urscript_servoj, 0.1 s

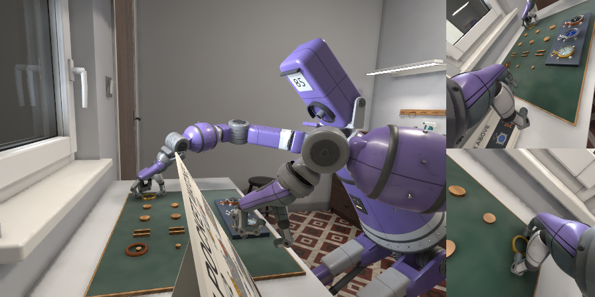R joints 139 36 -108 67 -93 47 -154, 737 -209 789, 0 0 -100, 99 17 0, 27, tips 16 18 107, 16 76 108, 7 45 66, -10 42 58. L joints 149 81 -97 115 101 -63 -5, 500 280 861, 0 1 -100, -77 64 0, 34, tips 15 -13 110, 15 -80 111, 6 -43 74, -10 -41 66. Torso joints 213. Base. Camera 675 716 1114, -21 -96 -15, -98 21 3
servoj([2.4257, 0.6303, -1.8901, 1.1710, -1.6269, 0.8281, -2.6889]) # right
rq_move(182) # right
set_thumb([0.016, 0.018, 0.107]) # right
set_index([0.016, 0.076, 0.108]) # right
set_middle([0.007, 0.045, 0.066]) # right
set_ring([-0.010, 0.042, 0.058]) # right
servoj([2.5925, 1.4105, -1.6930, 2.0131, 1.7657, -1.1009, -0.0945]) # left
rq_move(165) # left
set_thumb([0.015, -0.013, 0.110]) # left
set_index([0.015, -0.080, 0.111]) # left
set_middle([0.006, -0.043, 0.074]) # left
set_ring([-0.010, -0.041, 0.066]) # left
set_torso([0.213])
set_base([0.000, 0.000, 0.0000])

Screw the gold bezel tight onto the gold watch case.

servoj([2.4659, 0.6513, -1.8834, 1.2498, -1.6330, 0.8581, -2.6544]) # right
rq_move(223) # right
set_thumb([0.016, 0.027, 0.105]) # right
set_index([0.017, 0.068, 0.106]) # right
set_middle([0.007, 0.045, 0.064]) # right
set_ring([-0.010, 0.043, 0.057]) # right
servoj([2.5928, 1.4114, -1.6928, 2.0140, 1.7657, -1.1011, -0.0943]) # left
